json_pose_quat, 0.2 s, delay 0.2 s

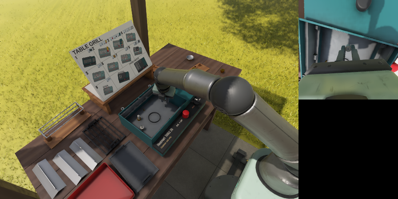R 630 -17 84, 7 -18 -98, -94 -35 0, 18. Base. Camera 262 461 775, 48 -46 -75, -75 -66 -7
{"arm": {"position": [0.630, -0.017, 0.084], "rotation": [0.057, 0.817, -0.569, 0.080], "gripper": 0.018}, "base": [0.000, 0.000, 0.000]}

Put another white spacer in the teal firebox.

{"arm": {"position": [0.630, -0.017, 0.074], "gripper": 0.000}}
